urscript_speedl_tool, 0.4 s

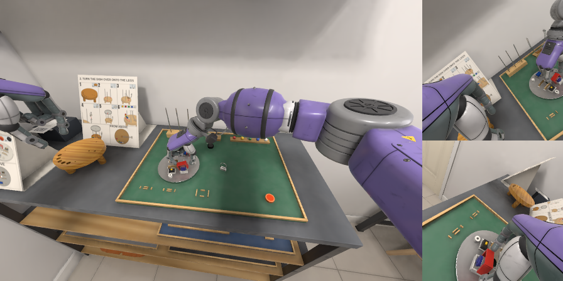R -100 372 339, 0 100 2, -100 1 -1, 27, tips 15 17 124, 15 76 125, 6 44 74, -10 41 66. L -332 176 235, 0 100 1, -15 0 -99, 16, tips 15 -25 124, 15 -69 126, 7 -44 74, -10 -40 66. Base. Head 0 39. Camera 426, 0 63 78, 100 0 0

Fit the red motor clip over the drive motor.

speedl(in_tool([0.001, 0.001, 0.000, -0.11, -0.20, 0.02]), a=5) # right
rq_move(183) # right
set_thumb([0.000, 0.000, 0.000]) # right
set_index([0.000, 0.000, 0.000]) # right
set_middle([0.000, 0.000, 0.000]) # right
set_ring([0.000, 0.000, 0.000]) # right
speedl(in_tool([0.000, 0.000, 0.000, 0.00, 0.00, 0.00]), a=5) # left
rq_move(211) # left
set_thumb([0.000, 0.000, 0.000]) # left
set_index([0.000, 0.000, 0.000]) # left
set_middle([0.000, 0.000, 0.000]) # left
set_ring([0.000, 0.000, 0.000]) # left
set_base([0.000, 0.000, 0.000])
set_head([0.00, 0.00])
